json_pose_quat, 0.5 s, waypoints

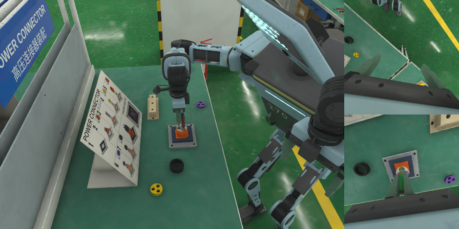R 412 -303 123, -1 0 -100, -50 -87 0, 11. L 431 256 374, 0 0 -100, 0 100 0, 110. Base. Camera 882 422 898, -39 -64 -66, -84 54 -3
{"right": {"position": [0.412, -0.303, 0.123], "rotation": [0.000, 0.966, -0.258, -0.004], "gripper": 0.011}, "left": {"position": [0.431, 0.256, 0.374], "rotation": [0.000, 0.000, 1.000, -0.001], "gripper": 0.110}, "base": [0.000, 0.000, 0.000]}

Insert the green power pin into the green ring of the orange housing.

{"right": {"position": [0.412, -0.303, 0.088], "rotation": [0.001, 0.966, -0.258, -0.004], "gripper": 0.000}, "left": {"position": [0.431, 0.257, 0.374]}}
